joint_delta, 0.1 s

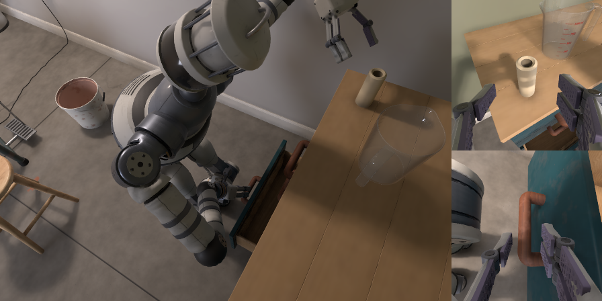R joints 82 13 39 110 162 -57 -121, 193 39 108, 28 56 -78, 94 0 34, 39. L joints 153 83 112 122 108 79 20, 397 267 732, 73 -40 -55, -49 -87 0, 82. Torso joints 313. Camera 438 -368 1220, -31 41 -86, 86 50 -6

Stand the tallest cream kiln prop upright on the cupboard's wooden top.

R500500500499500500500500 L487498526493508517498500
